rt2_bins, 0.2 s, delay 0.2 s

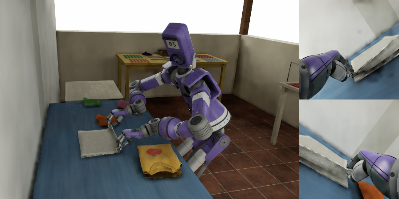R 538 -56 843, 52 0 -85, 85 0 52, 0, tips 15 44 122, 23 57 125, 5 54 124, -13 52 122. L 519 215 840, 52 0 -85, -85 0 -52, 0, tips 14 -48 121, 25 -54 126, 5 -53 124, -13 -49 122. Base. Camera 744 1494 1560, -27 -91 -32, -96 27 5

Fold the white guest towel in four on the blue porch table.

0 124 128 123 129 125 128 255 128 128 128 128 128 128 128 128 128 128 128 128 126 128 124 128 124 128 255 128 128 128 128 128 128 128 128 128 128 128 128 128 128 128
